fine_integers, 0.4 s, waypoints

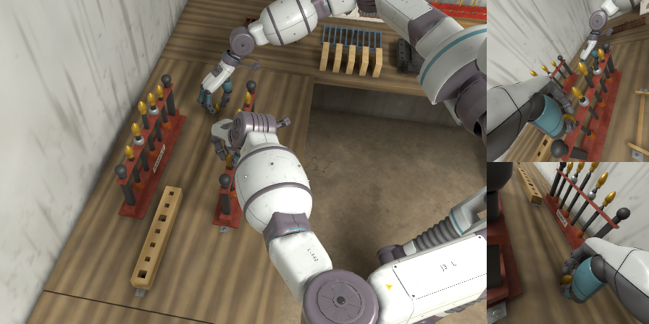R 644 -643 36, 0 0 -100, 94 35 0, 25, tips 21 35 153, 34 80 154, 9 81 154. L 645 -244 217, 2 -2 -100, -50 86 -3, 11, tips 22 -42 153, 34 -73 154, 9 -74 155. Camera 724 554 1172, -9 -63 -77, -99 15 0
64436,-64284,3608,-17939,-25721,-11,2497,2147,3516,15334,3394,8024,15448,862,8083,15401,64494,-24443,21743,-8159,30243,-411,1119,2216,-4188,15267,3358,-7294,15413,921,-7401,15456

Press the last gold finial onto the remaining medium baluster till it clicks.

64428,-64267,3603,-17938,-25719,-8,2466,2168,3565,15339,3390,8055,15380,859,8145,15396,64506,-24413,20654,-8150,30210,-300,0,2301,-7128,14050,3144,-5866,14890,810,-5698,14650
